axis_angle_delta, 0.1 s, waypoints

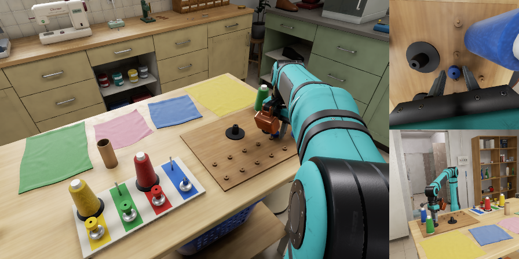R 345 -433 28, 0 0 -100, -100 2 0, 40. Camera 68 211 579, 58 -53 -63, -71 -71 -6

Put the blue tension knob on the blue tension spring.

position: 0.0 -0.1 0.1; rotation: -0.25 0.39 -0.89 0.6; gripper: 1.9
